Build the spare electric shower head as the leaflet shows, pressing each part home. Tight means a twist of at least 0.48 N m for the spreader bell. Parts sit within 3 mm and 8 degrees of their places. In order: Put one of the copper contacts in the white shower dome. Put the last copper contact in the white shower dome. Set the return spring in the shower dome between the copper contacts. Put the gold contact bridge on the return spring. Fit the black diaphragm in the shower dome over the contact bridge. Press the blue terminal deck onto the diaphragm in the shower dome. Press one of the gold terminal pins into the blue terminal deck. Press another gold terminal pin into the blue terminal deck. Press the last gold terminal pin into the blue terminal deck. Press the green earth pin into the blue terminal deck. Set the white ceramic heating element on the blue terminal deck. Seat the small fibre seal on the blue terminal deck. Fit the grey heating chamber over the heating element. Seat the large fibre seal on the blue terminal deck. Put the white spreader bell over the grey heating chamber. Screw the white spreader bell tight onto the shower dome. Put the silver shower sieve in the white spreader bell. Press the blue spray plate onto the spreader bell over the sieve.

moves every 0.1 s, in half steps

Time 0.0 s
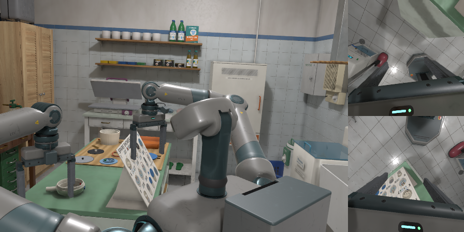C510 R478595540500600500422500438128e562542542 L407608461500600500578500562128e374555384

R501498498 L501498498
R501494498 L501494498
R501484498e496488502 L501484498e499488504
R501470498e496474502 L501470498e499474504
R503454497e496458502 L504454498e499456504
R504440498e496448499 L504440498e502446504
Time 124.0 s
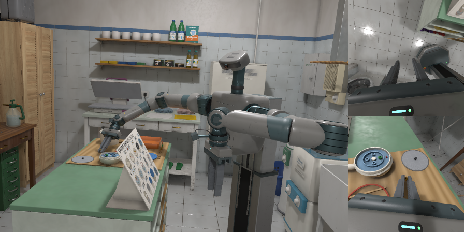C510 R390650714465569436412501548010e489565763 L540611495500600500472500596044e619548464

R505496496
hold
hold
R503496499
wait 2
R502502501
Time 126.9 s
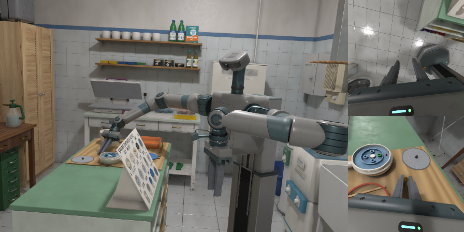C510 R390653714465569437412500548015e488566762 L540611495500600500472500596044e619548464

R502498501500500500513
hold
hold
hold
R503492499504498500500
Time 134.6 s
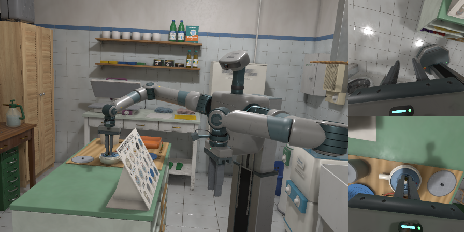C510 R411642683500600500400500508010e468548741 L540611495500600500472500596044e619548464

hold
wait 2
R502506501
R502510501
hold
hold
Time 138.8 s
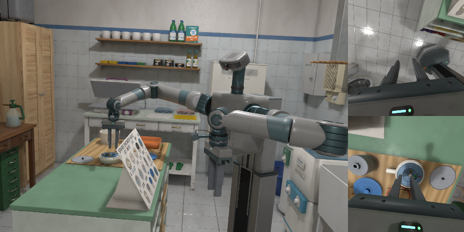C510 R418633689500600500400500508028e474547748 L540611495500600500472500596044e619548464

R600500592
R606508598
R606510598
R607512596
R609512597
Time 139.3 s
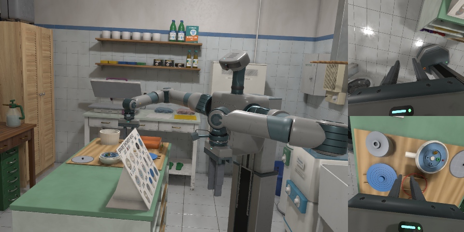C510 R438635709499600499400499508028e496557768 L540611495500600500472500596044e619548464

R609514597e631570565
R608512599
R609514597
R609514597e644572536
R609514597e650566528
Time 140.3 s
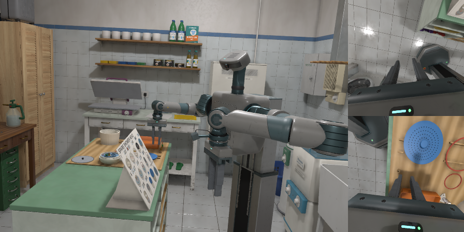C510 R481641748499600499400499508028e557582782 L540611495500600500472500596044e619548464

R572530566e595516487
R545524540
hold
hold
hold
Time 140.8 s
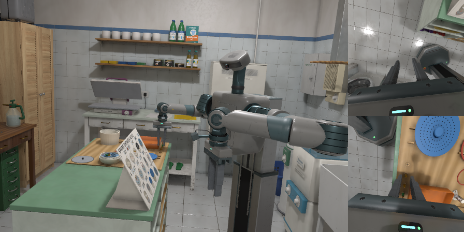C510 R488645755500600500400500508028e569584781 L540611495500600500472500596044e619548464

hold
hold
R504516502500500500496
R504534502
R504544502
R502540501e504512497
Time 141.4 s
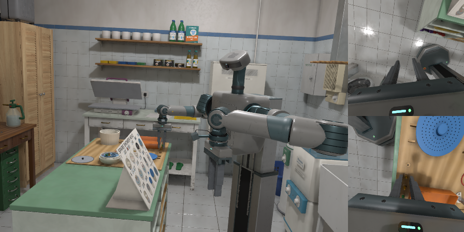C510 R489649755500600500400500508024e569585780 L540611495500600500472500596044e619548464

R502526501e504512497
hold
hold
hold
R503498499500500500475
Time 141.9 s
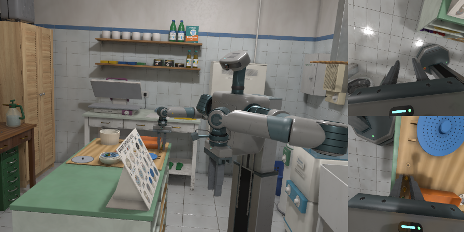C510 R489653755500600500400500508019e570586780 L540611495500600500472500596044e619548464

hold
hold
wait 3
R497474496
R490452490e481488506
R463440471e449486511
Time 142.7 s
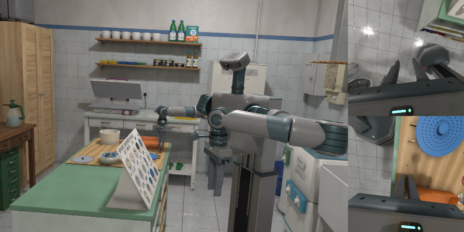C510 R488650755500600500400500508010e569585780 L540611495500600500472500596044e619548464

R438444451e409482513
R412456430e375476513
R400466419e358468508
R394474414e348460500
R391476412e348456491
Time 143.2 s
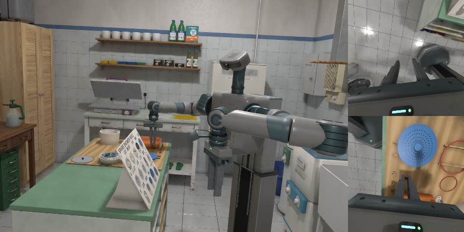C510 R471641742501600500400501508010e545580782 L540611495500600500472500596044e619548464

R392478410e347448481
R392478410
R392478410
R392478410
R392478410
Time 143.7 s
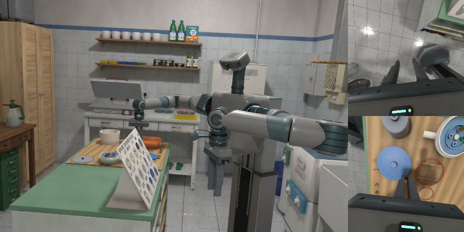C510 R449637723501600500400501508010e514567777 L540611495500600500472500596044e619548464

R391478412
R389478411
R390478409
R390480409
R393484411
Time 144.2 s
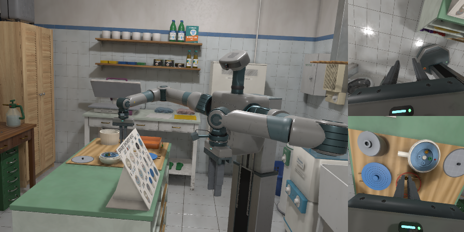C510 R426633705501600500400501508010e487552762 L540611495500600500472500596044e619548464

R409496424
R428508439
R456510463
R480506482
hold
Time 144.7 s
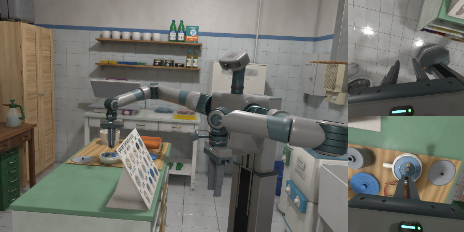C510 R412634694501600500400501508010e474549749 L540611495500600500472500596044e619548464

hold
hold
hold
R501516503497502501500
R502532505492502502500
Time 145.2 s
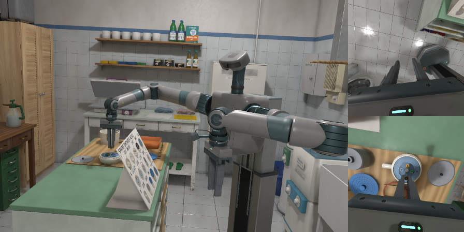C510 R412635694500600500400500508010e474549749 L540611495500600500472500596044e619548464

R503540506490502502500
R503536506
R504524502
hold
hold
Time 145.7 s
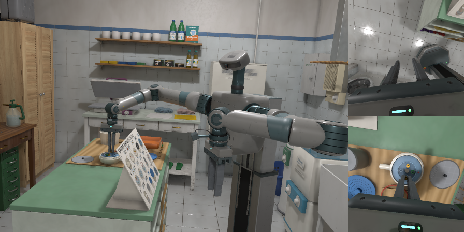C510 R412641694500600495400500509010e475552751 L540611495500600500472500596044e619548464

hold
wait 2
R502502501
R502504501
R502506501
R502506501
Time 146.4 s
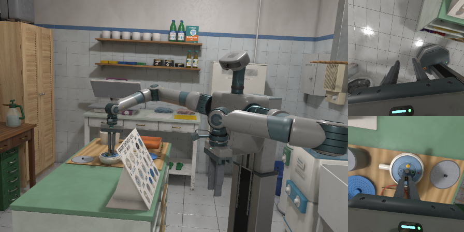C510 R412642694500600495400500509010e475552751 L540611495500600500472500596044e619548464

R502506501
hold
hold
hold
R502508501
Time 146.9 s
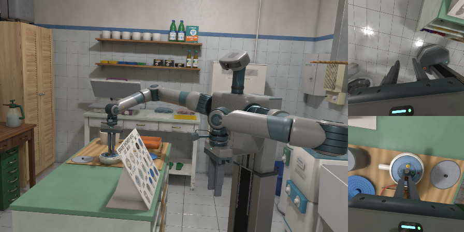C510 R412643694500600495400500509010e475552750 L540611495500600500472500596044e619548464

R502514501
R502520501
R502524501
hold
hold
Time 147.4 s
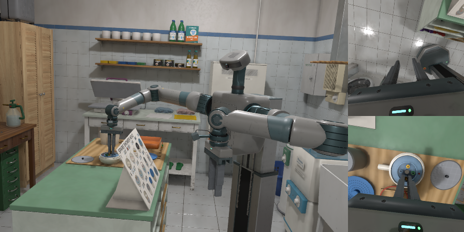C510 R412644694499600495400500509010e475552750 L541611495500600500472500596044e619548464

hold
hold
R504504502
R504496502
R502490501e502494501
R502486501e502492501
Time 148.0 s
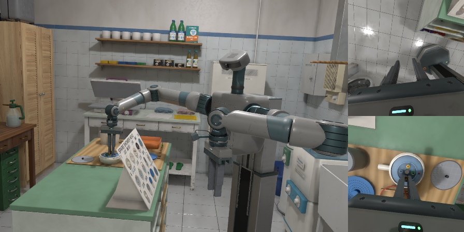C510 R412644694500600496400500509010e475552750 L540611495500600500472500596044e619548464

Re500490500
hold
hold
R503494499
hold
hold
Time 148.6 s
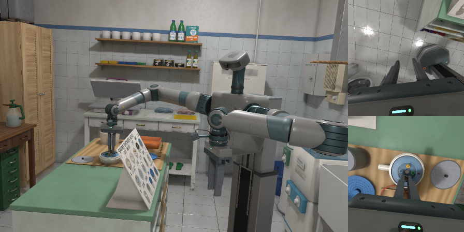C510 R412643694500600495400500509010e475552750 L540611495500600500472500596044e619548464

R503500499
R503504499
R503508499
R502508501
hold
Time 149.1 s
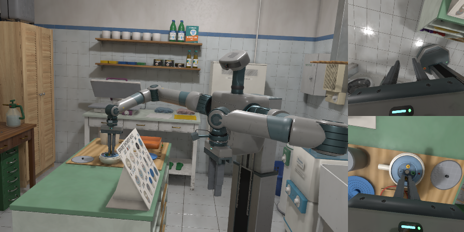C510 R412644694500600495400500509010e475552750 L540611495500600500472500596044e619548464

R502504501499500502510
R502504501500500500507
R502502501
hold
hold
hold
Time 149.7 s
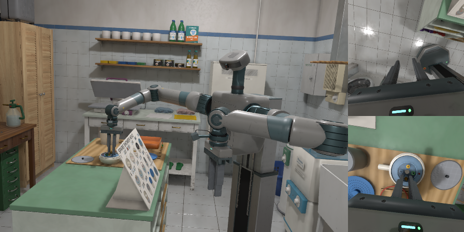C510 R412644694500600495400500509017e475552750 L540611495500600500472500596044e619548464

R502472501
R504444505499502502510
R520430518500510500500
R545438540500520500500
R572460566501534498500
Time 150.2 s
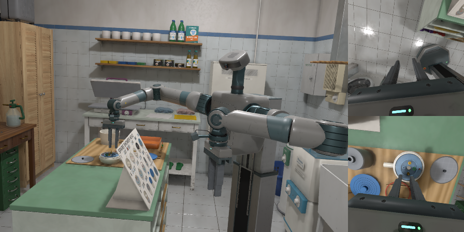C510 R416635698499600495401500516027e479551754 L540611495500600500472500596044e619548464

R592478583501546498500
R604494594502554496500
R608502599502560496500
R608504599502562496500
R610506600502564496500e626560565
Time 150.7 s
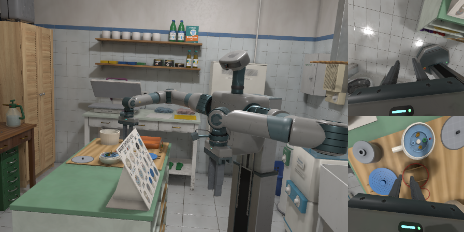C510 R436634717499600496415501552027e501559771 L540611495500600500472500596044e619548464

R610506600502566496500e629568555
R610506600502566496500
R611506598502566496500
R611508598502566496500
R611508598502566496500e636556521
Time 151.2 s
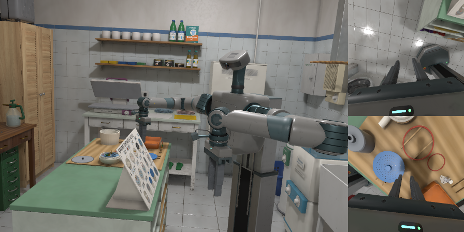C510 R456635735499600498444501583027e529572781 L540611495500600500472500596044e619548464

R610506600502564496500e637548515
R610506600502564496500e639522511
R612508601504562497500e640508505
R608514599504558497500e635506497
R604526594504554497500e628518489
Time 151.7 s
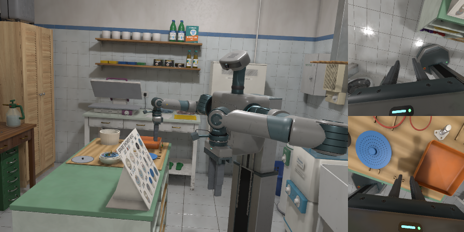C510 R480637757499600499489501599027e558578783 L540611495500600500472500596044e619548464

R584542577503544499500
R559552554501532498500
R534542530501518498500
hold
hold
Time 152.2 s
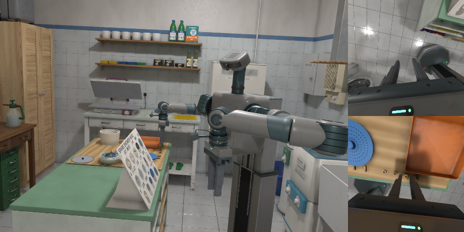C510 R489645766500600500507500600027e573581781 L540611495500600500472500596044e619548464

hold
hold
R503516499502500501497
R501532498e502514496
R501542498e505518496
R501538498
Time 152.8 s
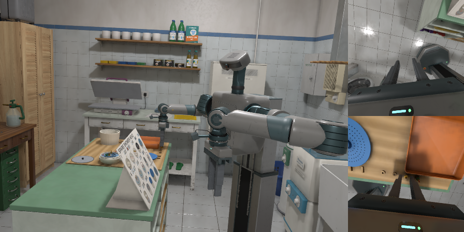C510 R489648766500600500507499600027e573583780 L540611495500600500472500596044e619548464

R502526501
hold
hold
hold
R503498499500500500475
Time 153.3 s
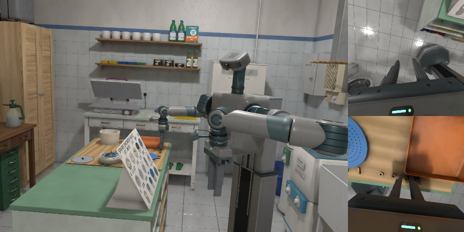C510 R489653766500600501507499600024e573584780 L540611495500600500472500596044e619548464

hold
hold
hold
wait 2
R502490501
R502476501
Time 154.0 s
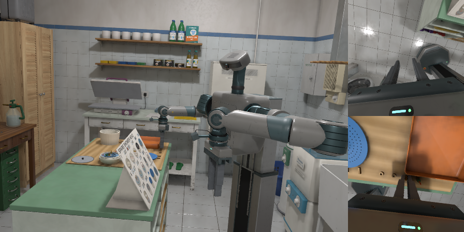C510 R489652766500600501507499600010e573584780 L540611495500600500472500596044e619548464

R502454501
R502434501
R499418497e494456511
R493414492e486448513
R475426471
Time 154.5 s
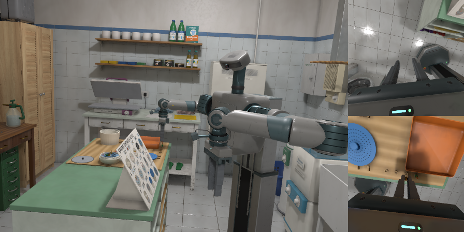C510 R489638765500600501507499600010e572577782 L540611495500600500472500596044e619548464

R451444447
R430464424e404482514
R415480409e379484510
R410488402499502502500e371484504
R407492398e363476497
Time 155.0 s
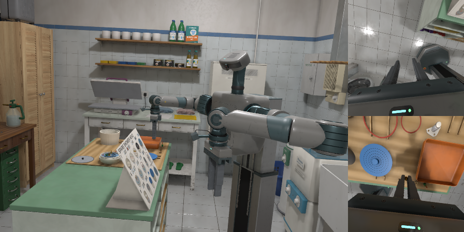C510 R473632749500600501508499600010e553572784 L540611495500600500472500596044e619548464

R408494396e362474490
R408494396e360472482
R408496396e359466475
R407496398e360464466
R407496398
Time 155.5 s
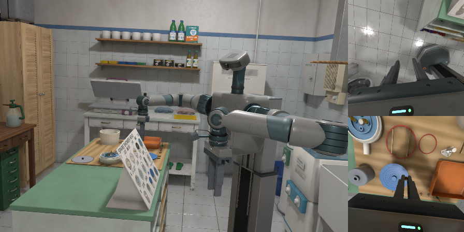C510 R454632728500600501508499600010e524566781 L540611495500600500472500596044e619548464

R407494398
R408494396
R408496396
R406496395499502502500
R405496397
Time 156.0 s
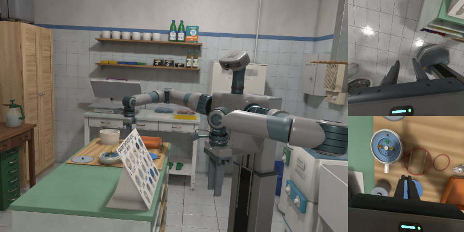C510 R435631707500600501509499600010e497558769 L540611495500600500472500596044e619548464

R405498397e384466411
R410500402
R424510414499500502500
R440516434
R465516459
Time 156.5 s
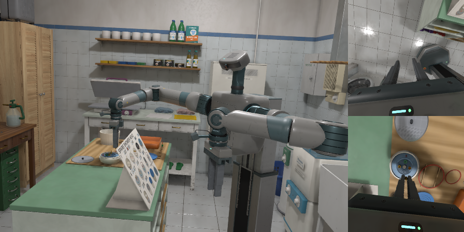C510 R418633690501600501509499600010e477552752 L540611495500600500472500596044e619548464

R484510480
hold
hold
R502498501
hold
R502508501
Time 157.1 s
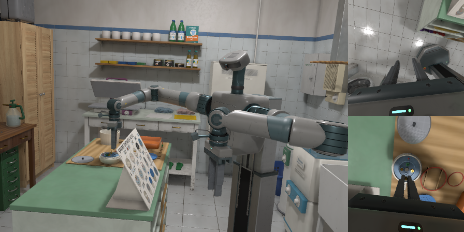C510 R417634688500600500509500600010e474553750 L540611495500600500472500596044e619548464

R502524501
R501536503
R501538503
R502530501
R502518501
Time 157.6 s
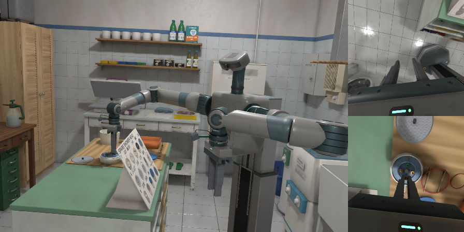C510 R416640688500600500509500600010e474554749 L540611495500600500472500596044e619548464

hold
R502500501
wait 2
R502500501
R500504500
R502506501
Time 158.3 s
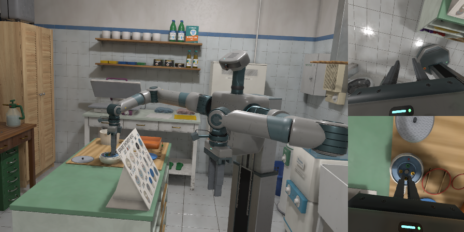C510 R416642688500600500509500600010e474555749 L540611495500600500472500596044e619548464

R502506501
R502506501
hold
hold
hold
R502508501
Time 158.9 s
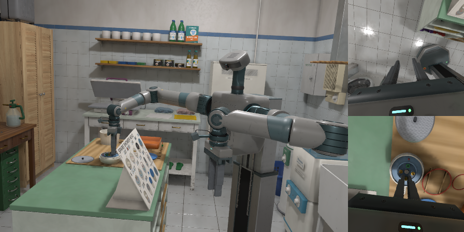C510 R416642688500600500509500600010e473555749 L540611495500600500472500596044e619548464

R502514501
R502520501
R502524501
hold
hold
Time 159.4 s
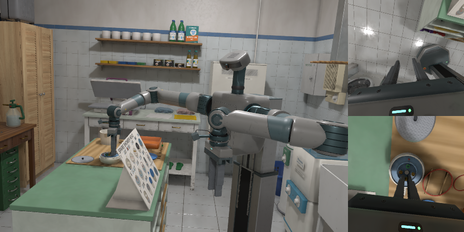C510 R416644688500600500509500600010e473556748 L541611495500600500472500596044e619548464

R502512501
R502510501
R502502501
R502494501
R502488501
R502484501
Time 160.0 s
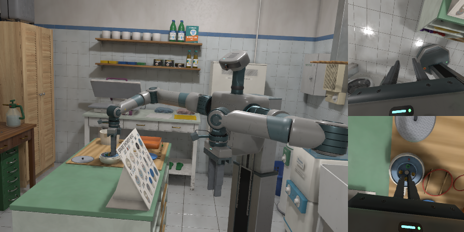C510 R416644688500600500509500600010e473556748 L540611495500600500472500596044e619548464

hold
hold
hold
hold
hold
R503500499
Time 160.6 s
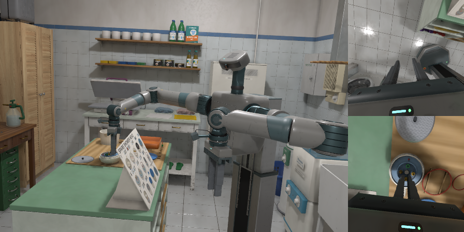C510 R416643688500600500509500600010e473555749 L540611495500600500472500596044e619548464

R503504499
R503508499
R502510501
hold
R502504501500500500510
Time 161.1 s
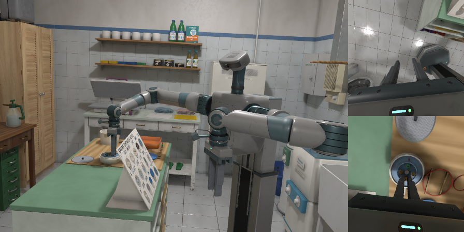C510 R416644688500600500509500600015e473556749 L541611495500600500472500596044e619548464

R502504501500500500507
hold
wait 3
R502472501e499484497
R504444505500500500511
R516430517
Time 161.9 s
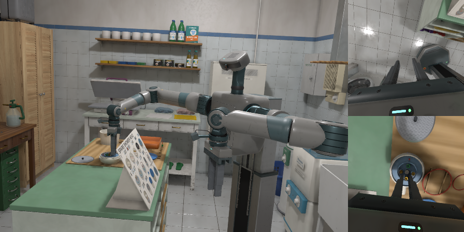C510 R416641688500600500509500600026e473554749 L540611495500600500472500596044e619548464

R536438539
R557458567
R574476590
R586492603
R590498607
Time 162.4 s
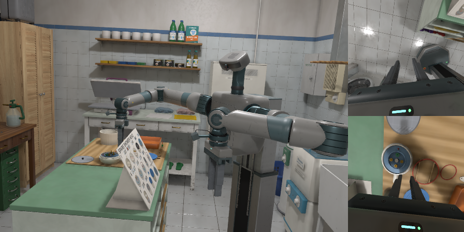C510 R427633701499600500509500600028e487555762 L540611495500600500472500596044e619548464

R594502609
R594504609
R594504609
R594504609
R594504609e632536550
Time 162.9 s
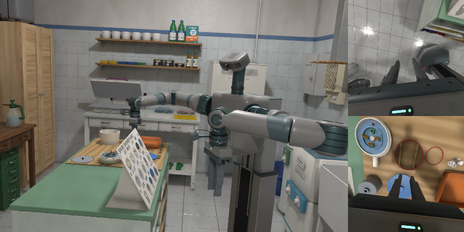C510 R445634724499600500509500600028e512562777 L540611495500600500472500596044e619548464

R594504609e630536540
R594504609e632536532
R592504608e634536524
R594506609e634532517
R594506609501498498500e630526511
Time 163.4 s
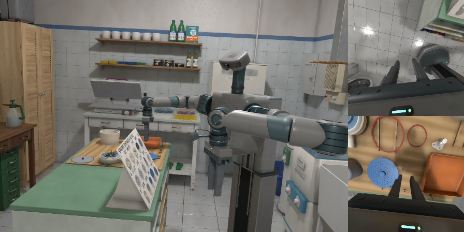C510 R464635746500600500509500600028e541570784 L540610495500600500472500596044e619548464

R594504609e627522504
R592504608e621514499
R592506608e615510493
R590512607e612508490
R578518592e592506488
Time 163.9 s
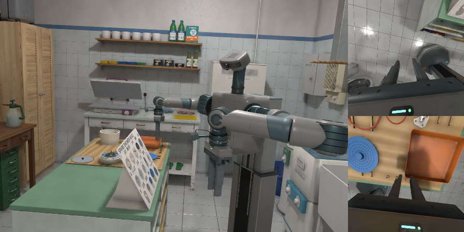C510 R480636766500600500508500600028e566573783 L540611495500600500472500596044e619548464

R562526571e572508489
R538520543
R520512522
hold
hold
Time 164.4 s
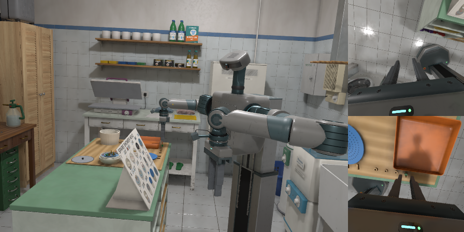C510 R490640777500600500508500600028e575574782 L540611495500600500472500596044e619548464

hold
R503512499500500500497
R503526499
R502538501
R500540500
